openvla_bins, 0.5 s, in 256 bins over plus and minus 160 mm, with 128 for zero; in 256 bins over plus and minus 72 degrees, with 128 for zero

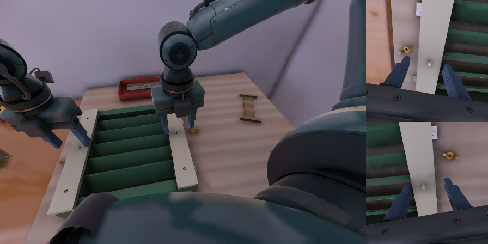R -12 10 413, 0 67 74, 95 -23 21, 60. L -278 49 375, 0 67 74, 100 -6 5, 60. Base. Head -28 48. Camera 398, 0 -67 -74

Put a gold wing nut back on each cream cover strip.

154 108 144 129 76 70 85 101 132 123 128 180 185 88 128 128 128 128 128
